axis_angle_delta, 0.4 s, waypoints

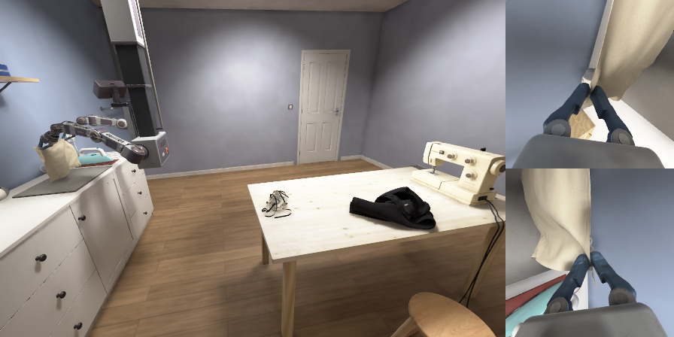R 649 -142 405, 71 29 -64, 59 24 77, 1. L 649 81 391, 77 0 -64, -64 0 -77, 2. Base. Camera -512 1576 675, -15 -92 -36, -98 17 -4

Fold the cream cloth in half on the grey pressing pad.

right position: 0.0 0.0 0.0; rotation: 0.30 -0.68 0.67 0.2; gripper: 0.0
left position: 0.0 0.0 0.0; gripper: 0.4
